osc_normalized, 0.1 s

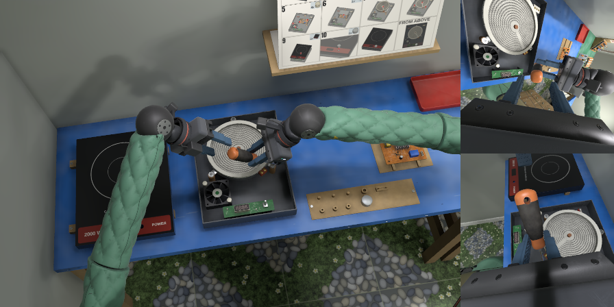R 701 150 198, 9 67 -74, 100 -7 5, 26. L 712 236 287, -8 -66 -75, -9 -74 67, 52. Base. Camera 105 317 1415, 46 -8 -89, -26 -96 -5

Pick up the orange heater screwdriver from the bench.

[-0.001, 0.012, 0.006, 0.017, 0.016, -0.016, 0.99, -0.003, -0.001, 0.001, 0.002, 0.005, -0.002, 0.06, 0.000, 0.000, 0.000]
